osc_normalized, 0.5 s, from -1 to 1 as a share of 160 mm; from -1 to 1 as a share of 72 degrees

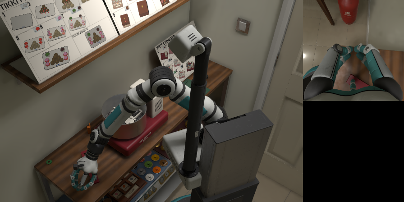R 126 646 931, -31 56 -77, 86 -17 -48, 85, tips 0 -16 147, 16 -5 147, 10 13 147, -72 95 128, -16 -5 146. Base. Camera -832 675 2286, 68 -28 -68, -37 -93 0

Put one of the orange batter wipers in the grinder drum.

[0.000, 0.000, 0.016, 0.000, 0.000, 0.000, -0.04, 0.000, 0.000, 0.000, 0.000, 0.000, 0.000, 0.000, 0.000, 0.000, 0.062, 0.010, 0.019, 0.000, 0.000, 0.000, 0.000, 0.000, 0.000]
